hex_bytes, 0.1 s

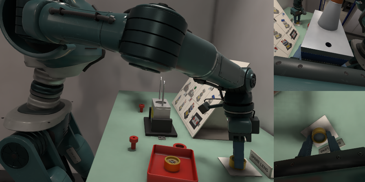R 280 278 476, 14 99 -5, 37 -1 93, 39. L 59 76 913, 1 34 -94, -100 0 -1, 56. Base. Camera 304, 1 22 97, 100 -5 0

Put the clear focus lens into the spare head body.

7FE8037D6800800800BEF800800800800800800A3C800800800
